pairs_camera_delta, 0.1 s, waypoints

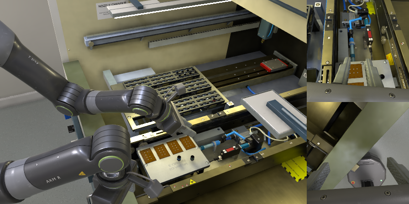R -78 242 618, -2 77 64, -38 59 -71, 110. L 114 86 864, 68 44 59, 25 62 -74, 27. Camera 1618, 1 -77 -64

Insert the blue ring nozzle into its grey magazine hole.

R: position x=+1 y=-1 z=+0 rotation rx=+0.0 ry=+0.1 rz=-0.1 | L: position x=-29 y=+25 z=-31 rotation rx=+0.4 ry=-2.8 rz=-2.3
